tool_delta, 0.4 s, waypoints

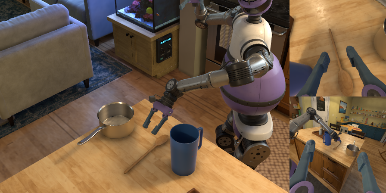R 220 789 1798, -28 7 -96, -95 12 29, 100. L -16 1081 1175, -56 65 -51, -67 0 74, 42. Camera 1203, -2 61 79, 100 4 0

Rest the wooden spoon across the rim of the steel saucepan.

R500500500 L477486519510505492505
